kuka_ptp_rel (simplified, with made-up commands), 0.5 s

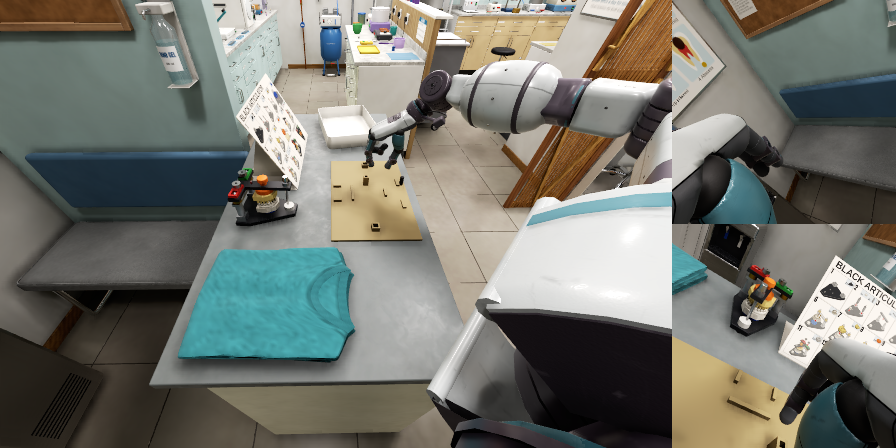R joints 107 97 -95 90 124 -52 -57, 558 -684 122, 6 3 -100, 81 58 7, 17, tips 21 31 153, 23 84 155, 9 54 93. L joints 105 38 -45 106 60 -111 48, 721 175 466, 1 0 -100, -100 0 -1, 119, tips 22 14 152, 30 -130 154, 6 -130 154. Torso joints 488. Base. Head -47 45. Camera 166 -59 574, 48 -51 -71, -73 -68 0

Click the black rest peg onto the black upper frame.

R: PTP_REL {A1 -2.39, A2 0.38, A3 -2.19, A4 -9.91, A5 7.82, A6 -3.55, A7 -12.82}
R: GRIP(11.7)
R: SET_thumb({thumb_x 0.1, thumb_y 7.1, thumb_z -0.5})
R: SET_index({index_x 1.1, index_y -8.0, index_z -0.4})
R: SET_middle({middle_x 0.1, middle_y 0.1, middle_z -0.9})
